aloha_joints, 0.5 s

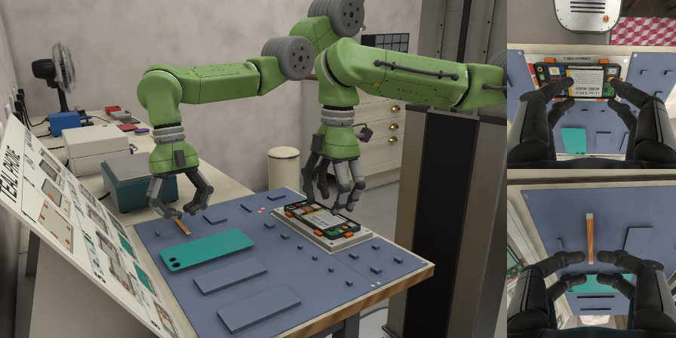R joints -4 21 26 43 158 108 -31, 594 -105 35, -1 21 -98, -100 -2 0, 14, tips 18 -15 130, 18 15 130, -18 15 131, -18 -15 131. L joints -33 -38 56 84 136 122 81, 343 38 62, 6 -1 -100, -1 100 -1, 53, tips 18 34 147, 18 -34 147, -18 -35 147, -18 35 147. Torso joints 803. Base. Camera 788 562 359, -45 -84 -32, -88 48 -4
[-0.570, -0.664, 0.983, 1.462, 2.377, 2.133, 1.405, 0.42, 0.018, 0.034, 0.147, 0.018, -0.034, 0.147, -0.018, -0.035, 0.147, -0.018, 0.035, 0.147, -0.079, 0.373, 0.446, 0.744, 2.752, 1.881, -0.541, 0.11, 0.018, -0.015, 0.130, 0.018, 0.015, 0.130, -0.018, 0.015, 0.131, -0.018, -0.015, 0.131, 0.803, 0.000, 0.000, 0.000]

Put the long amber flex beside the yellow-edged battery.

[-0.572, -0.664, 0.983, 1.462, 2.374, 2.132, 1.409, 0.51, 0.019, 0.040, 0.147, 0.018, -0.040, 0.147, -0.018, -0.041, 0.147, -0.018, 0.041, 0.147, -0.079, 0.400, 0.403, 0.720, 2.779, 1.826, -0.523, 0.11, 0.018, -0.015, 0.131, 0.018, 0.015, 0.130, -0.018, 0.015, 0.131, -0.018, -0.015, 0.131, 0.803, 0.000, 0.000, 0.000]
